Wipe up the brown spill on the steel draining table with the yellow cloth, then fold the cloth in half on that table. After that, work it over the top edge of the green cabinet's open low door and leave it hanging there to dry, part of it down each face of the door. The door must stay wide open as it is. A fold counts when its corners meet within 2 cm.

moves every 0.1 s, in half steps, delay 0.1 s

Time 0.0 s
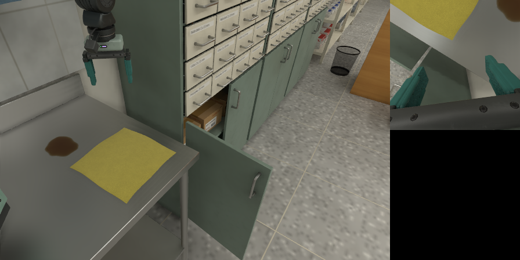C539 R440592416500600500401500484094e413478362

hold
R503508488500506500500
R508522473500516500500
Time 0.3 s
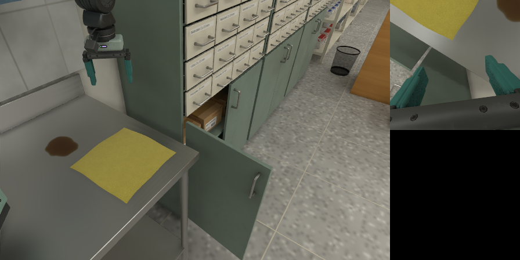C539 R440592416500600500401500484094e413478362

R512536453500526500500
R516546438500534500500
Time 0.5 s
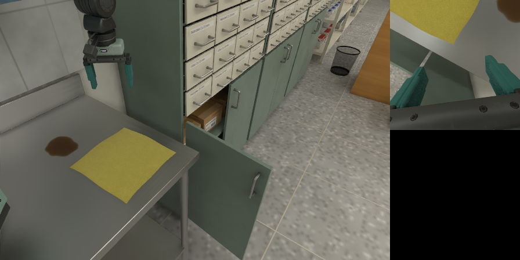C539 R441593414500600500401500489094e413478362

R519552428500538500500
R519554428500538500500
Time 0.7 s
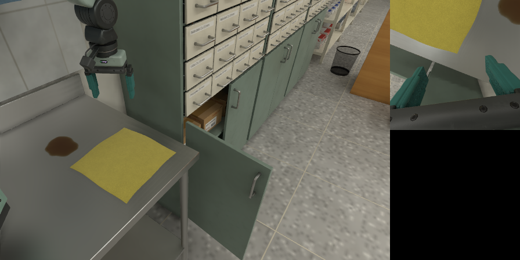C539 R442598407500600500400500501094e414478361

R519554428500538500500
R519556428500538500500
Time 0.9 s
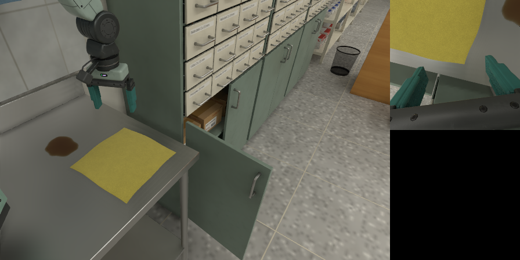C539 R444604400500600500401500515094e416479361

R520556426500540500500
R519554428500538500500
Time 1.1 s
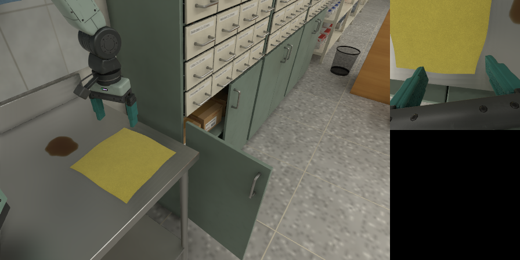C539 R446610392500600500404500529094e420481361

R516548434500534500500
R512534453500526500500
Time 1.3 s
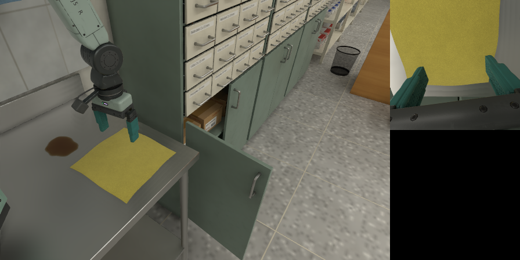C539 R448617383500600500411500545094e424483360

R507520471500516500500
R503508488500506500500
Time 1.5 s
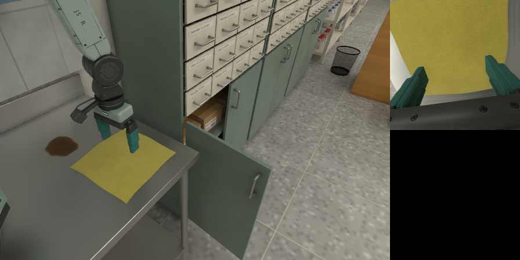C539 R450620379500600500415500552094e427485359

hold
hold
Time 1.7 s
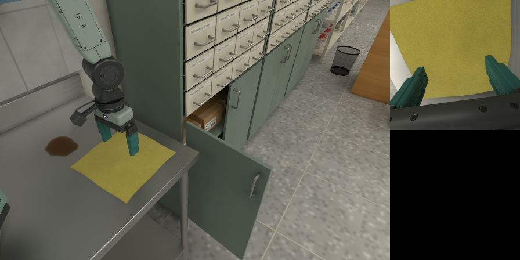C539 R450621378500600500415500553094e428485359

R499504503
R501526502
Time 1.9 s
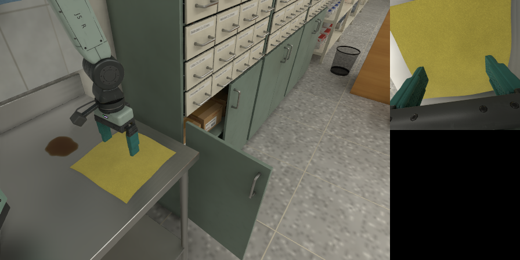C539 R450621378500600500415500553094e428485359

R503548501
R502556499
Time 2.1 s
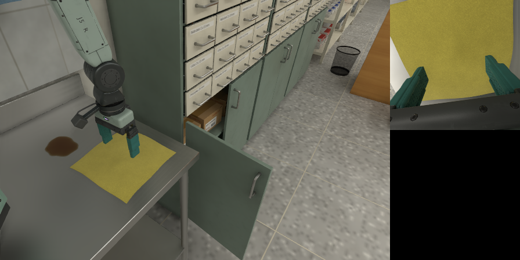C539 R450624378500600500415500553094e429487360

R500548500
R500534500
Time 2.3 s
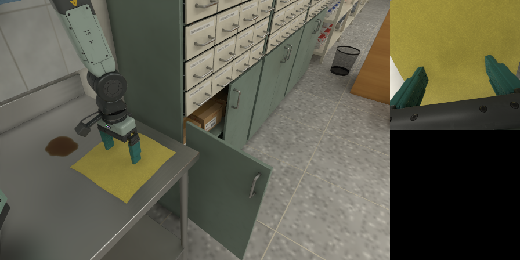C539 R450630378500600500415500553094e432492362

R503522501
R502514499
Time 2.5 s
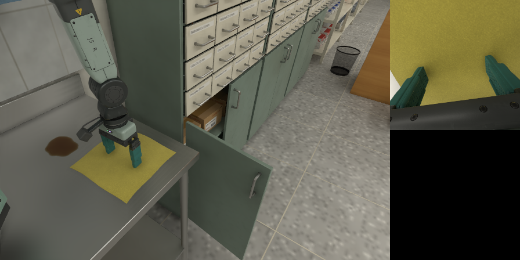C539 R450633378500600500415500553094e434495363

R500510500
hold
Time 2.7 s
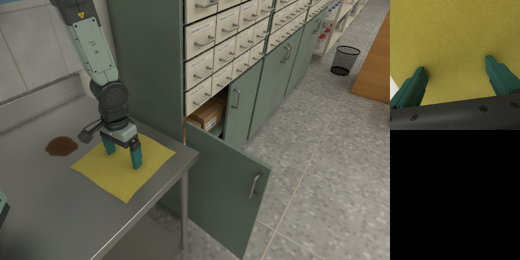C539 R450634378500600500415500553094e434497363

R500504500498500501500
hold
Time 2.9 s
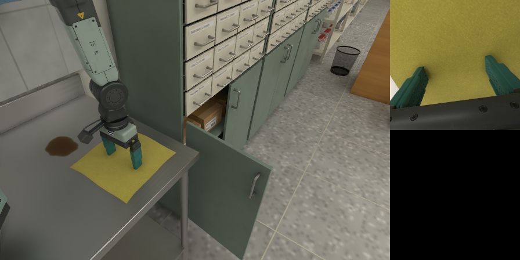C539 R450634378500600500415500553094e434497364

hold
R496504502
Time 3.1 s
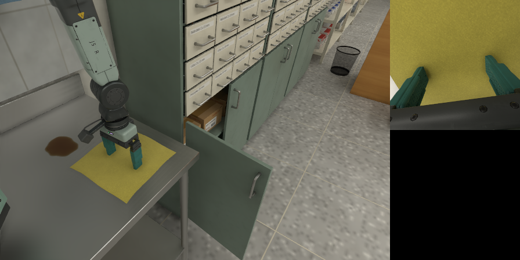C539 R450634378500600499415500553094e434497364

R483504505
R464504514502502499500
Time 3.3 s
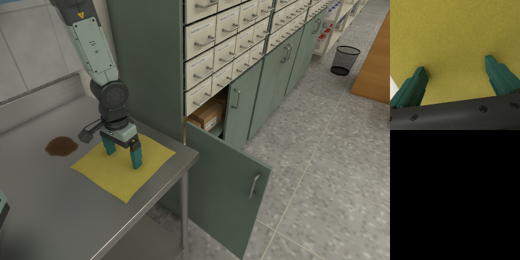C539 R450634378500600500415500553094e434497364

R444504521
R431504526
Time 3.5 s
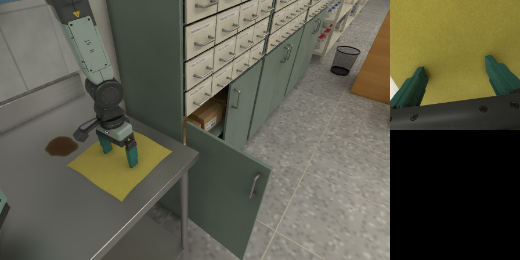C539 R446634380500600500416500554094e432497365

R425504529
R423504528
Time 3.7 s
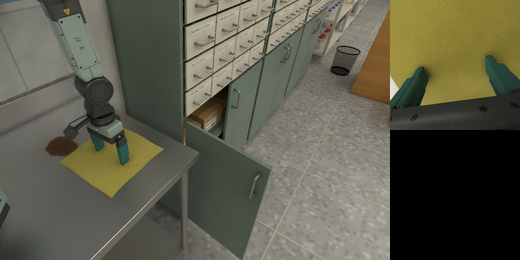C539 R440634382500600500416500554094e427496368

R421504529
R421504529
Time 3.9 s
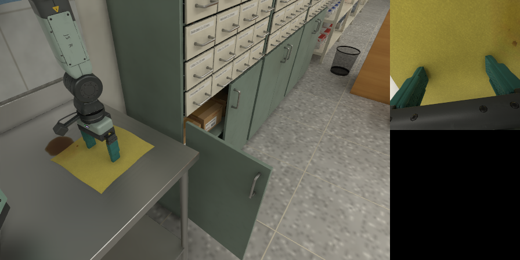C539 R431634385500600500416500554094e422496371

R422504530
R423504530
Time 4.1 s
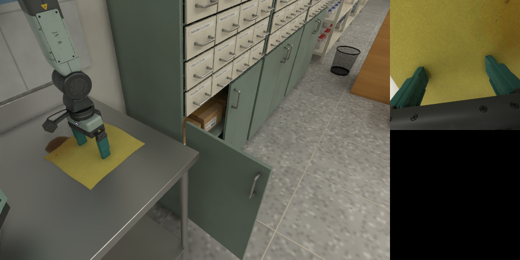C539 R425634388500600500416500554094e416496375

R424504527
R423504528
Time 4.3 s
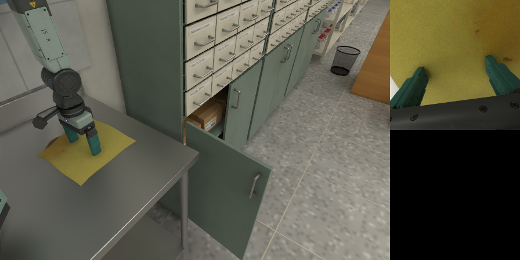C539 R417634391500600500416500554094e409495377

R421504529
R421504524
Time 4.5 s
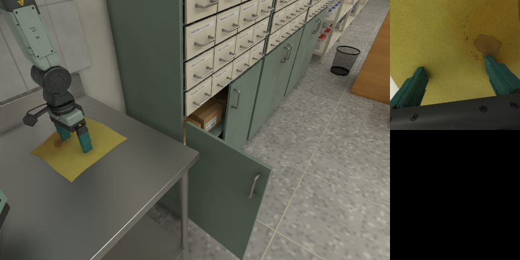C539 R408634394500600500416500554094e403495380

R425504505
R430504481
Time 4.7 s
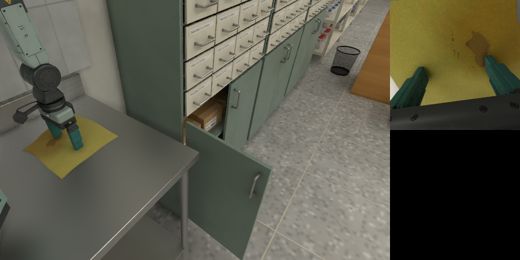C539 R400634397500600500416500554094e395496381

R456504454
R488504438
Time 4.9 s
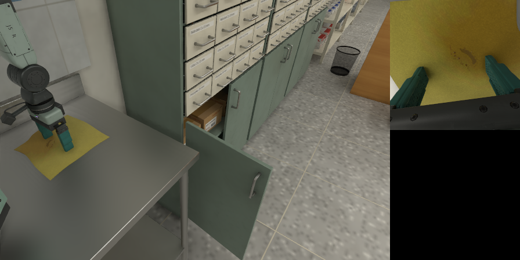C539 R394634394500600501416500554094e391495382

R527504442
R553504468
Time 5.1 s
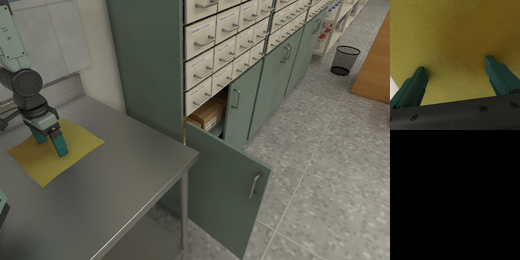C539 R393634389500600501416500554094e393494381

R561504504
R546504539
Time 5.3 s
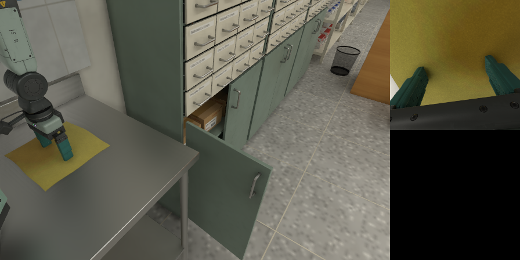C539 R400634385500600500416500554094e399494380

R515504559
R478504560
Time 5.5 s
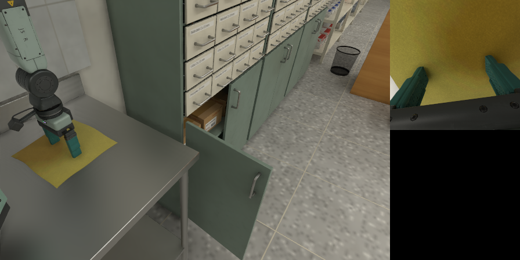C539 R404634390500600500416500554094e401495380

R447504534
R436504500
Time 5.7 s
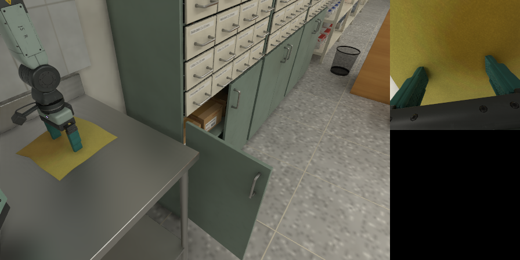C539 R402634395500600500416500554094e396495381

R451504463
R478504440
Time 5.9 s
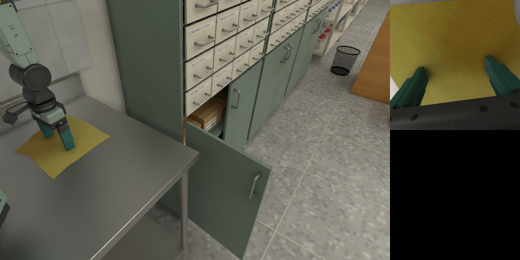C539 R394634395500600500416500554094e391495382

R517504440
R548504450
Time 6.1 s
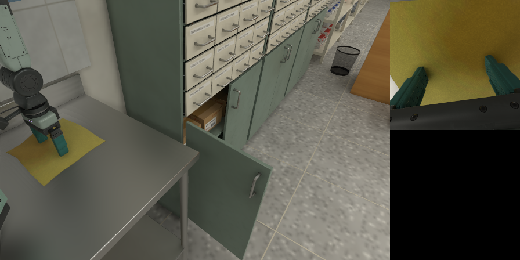C539 R393634388500600501416500554094e392494381

R570504467
R577504477
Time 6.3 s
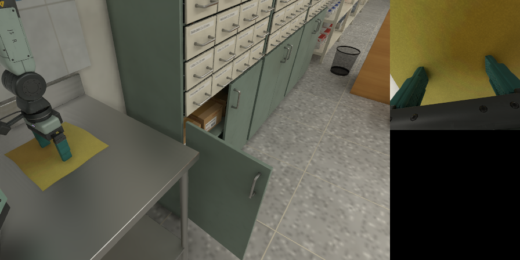C539 R399634384500600500416500554094e398494380

R580504482
R580504482
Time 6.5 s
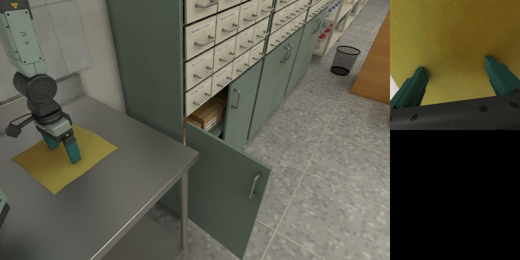C539 R407634382500600500416500554094e406494378

R580504482
R580504482
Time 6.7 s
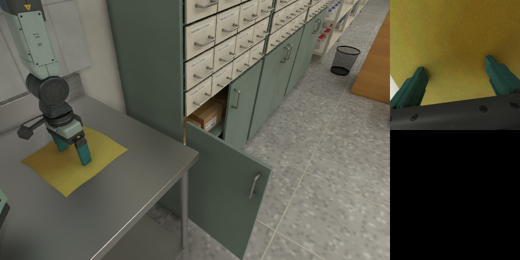C539 R415634380500600500416500554094e412494375

R583504481
R580504482
